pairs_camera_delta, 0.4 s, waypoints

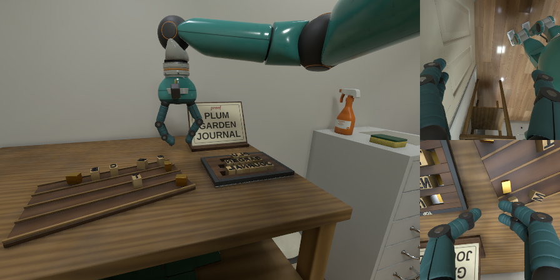R -77 -5 457, 0 96 27, -99 5 -16, 26, tips 0 -22 146, 12 21 146, -12 21 146. L -301 3 -284, -1 96 27, 96 -7 26, 126, tips 0 75 145, 12 -74 147, -12 -74 147. Base. Head -46 16. Camera 201, 0 -96 -27

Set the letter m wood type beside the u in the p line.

R: position x=-82 y=+9 z=-14 rotation rx=+0.4 ry=+35.7 rz=+10.5 grip=-1 thumb thumb_x=+0 thumb_y=-1 thumb_z=+0 index index_x=+0 index_y=+1 index_z=+0 middle middle_x=+0 middle_y=+0 middle_z=+0 | L: position x=+0 y=+0 z=+0 rotation rx=+0.1 ry=-0.7 rz=-0.3 | base forward=+0 left=+0 turn_left=+0.0
